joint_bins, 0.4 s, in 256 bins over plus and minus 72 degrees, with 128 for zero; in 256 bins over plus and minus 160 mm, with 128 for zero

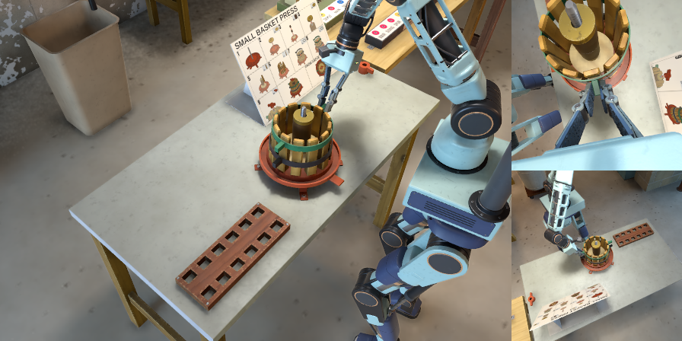R joints -14 36 -49 119 57 61 -150, 423 -80 184, 7 38 -92, 98 -19 0, 14. Torso joints 408. Base. Camera 38 987 1176, 33 -56 -76, -87 -50 -1

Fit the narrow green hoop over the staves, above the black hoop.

128 128 128 129 128 127 128 66 128 128 128 128
